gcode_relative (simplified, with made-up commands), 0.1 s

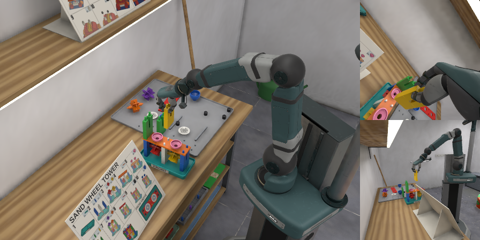R 229 -460 344, -9 -13 -99, 48 -87 7, 13, tips 15 33 124, 21 60 125, 4 61 125. Base. Camera 866 548 1332, -43 -62 -66, -83 55 3

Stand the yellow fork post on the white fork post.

G91 G1 X0.7 Y-2.8 Z-17.4 A0.0 B0.1 C-0.3 S0.0
